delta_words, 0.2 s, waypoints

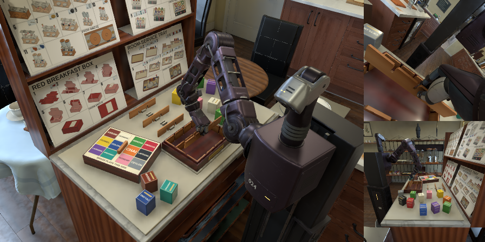R 114 878 984, 0 100 1, 69 1 -73, 0, tips 13 31 104, 20 43 106, 5 44 105, -9 36 47, -18 35 43. Base. Camera 994, 2 64 77, 100 -3 0

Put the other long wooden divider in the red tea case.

R right 4 down 7 near 4 ccw 6 open 1t501514495i498492496m499494497r500500500l500500500 B500500501
